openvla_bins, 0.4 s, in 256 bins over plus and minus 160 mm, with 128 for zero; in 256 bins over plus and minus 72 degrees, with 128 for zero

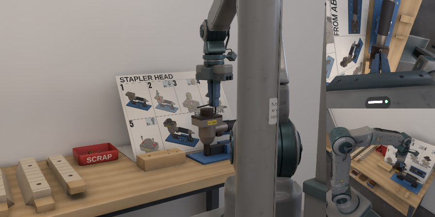R 162 -18 1077, 3 98 17, 70 10 -71, 4. Camera 355, -3 -98 -18

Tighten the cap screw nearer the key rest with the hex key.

127 128 129 129 151 132 1
